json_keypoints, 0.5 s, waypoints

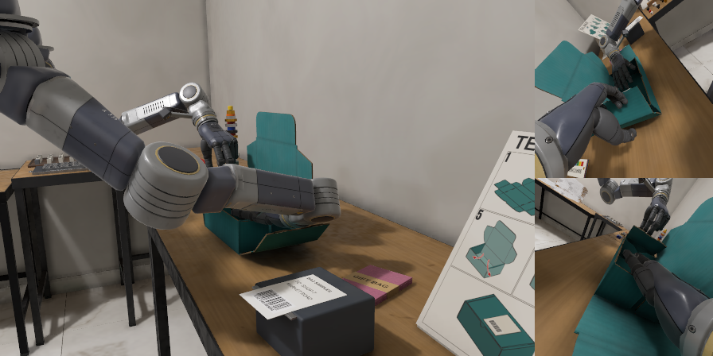R 505 -88 763, -19 42 -89, -3 90 43, 29, tips 56 104 74, 26 143 97, 5 154 102, -18 145 97, -40 122 86. L 491 135 880, 3 -12 -99, -22 97 -12, 53, tips 15 -13 125, 24 -81 125, 6 -80 125, -10 -40 66, -21 -39 59. Base. Camera 188 -967 1095, 36 91 -20, 93 -37 -3
{"right": {"points": [527.3, -137.6, 869.9, 505.6, -110.0, 752.5, 504.1, -65.4, 773.7], "thumb": [56.1, 104.0, 74.1], "index": [26.4, 143.0, 97.3], "middle": [4.5, 153.7, 101.8], "ring": [-17.7, 145.1, 97.3], "little": [-39.7, 122.5, 85.6]}, "left": {"points": [487.7, 149.2, 998.8, 483.1, 170.1, 875.3, 499.0, 99.8, 884.1], "thumb": [15.1, -13.3, 124.5], "index": [23.6, -81.4, 125.5], "middle": [6.3, -80.3, 125.3], "ring": [-9.9, -40.2, 65.9], "little": [-21.4, -39.0, 59.3]}, "base": [0.0, 0.0, 0.000]}

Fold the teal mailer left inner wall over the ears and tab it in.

{"right": {"points": [526.7, -138.7, 857.5, 503.0, -110.2, 740.7, 501.8, -65.0, 762.8], "thumb": [56.1, 103.0, 74.1], "index": [26.3, 143.1, 97.5], "ring": [-18.0, 144.3, 98.2], "little": [-39.7, 122.6, 85.5]}, "left": {"points": [495.0, 118.4, 953.8, 494.1, 122.6, 828.5, 502.1, 52.9, 847.1], "thumb": [15.2, -13.0, 124.5], "index": [23.6, -80.5, 125.4], "middle": [5.7, -80.4, 125.4], "ring": [-10.0, -40.3, 66.0], "little": [-20.9, -38.8, 59.3]}}
